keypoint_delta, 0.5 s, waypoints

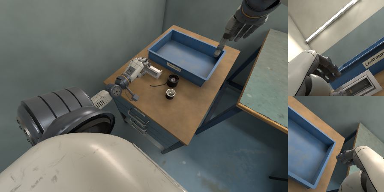R 273 246 351, 0 100 0, 63 0 78, 96, tips 15 -12 123, 21 106 124, 4 106 125, -13 107 122, -28 104 102. L 14 453 438, 51 59 62, -37 81 -46, 26, tips 15 -27 124, 21 -67 125, 4 -67 125, -12 -68 122, -28 -70 110. Camera 513, 0 86 51, 100 0 0

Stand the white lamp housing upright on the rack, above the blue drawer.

R500500500 L528523535503498499503497498t500500500i500500500m500500500r500500500l500500500
